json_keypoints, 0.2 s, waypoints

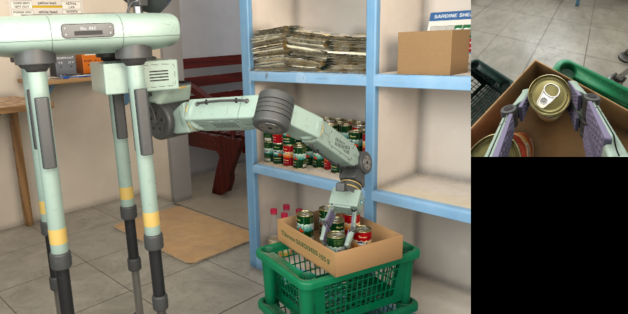R 557 -360 435, -58 -40 -71, -56 83 0, 52. Base. Camera -229 -1435 984, 41 88 -23, 90 -43 -5
{"arm": {"points": [627.3, -312.6, 520.0, 577.5, -390.2, 435.2, 536.9, -330.2, 435.0]}, "base": [0.0, 0.0, 0.000]}

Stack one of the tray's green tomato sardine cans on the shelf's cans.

{"arm": {"points": [627.6, -312.2, 539.6, 575.0, -386.4, 455.2, 539.5, -334.1, 455.0]}, "base": [0.1, 0.6, 0.000]}
